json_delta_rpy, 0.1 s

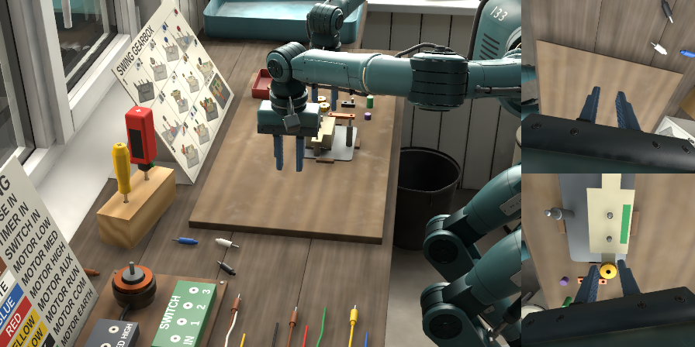R 468 -57 79, 0 1 -100, 97 25 0, 31. L 493 304 142, -1 0 -100, 100 -1 -1, 27. Base. Camera 288 1635 973, 16 -83 -54, -98 -18 -2

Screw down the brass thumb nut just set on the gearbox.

{"right": {"position": {"x": 0.1, "y": -0.5, "z": 0.7}, "rotation": {"roll": 0.1, "pitch": 0.0, "yaw": 12.0}}}
